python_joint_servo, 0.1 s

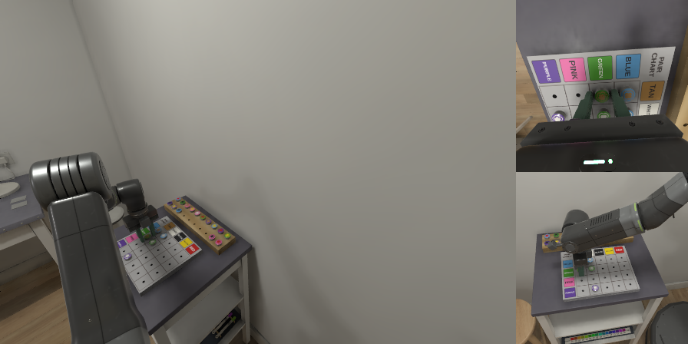R joints 16 57 61 0 62 -16, 649 -233 34, 0 0 -100, 1 -100 0, 35. Torso joints 397. Camera -107 -69 685, 58 -65 -49, -75 -67 0
arm.servo_j([0.275, 0.999, 1.060, 0.003, 1.085, -0.285])
arm.gripper.move(0.035)
torso.move(0.397)

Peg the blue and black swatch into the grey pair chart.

arm.servo_j([0.274, 0.988, 1.057, 0.003, 1.100, -0.285])
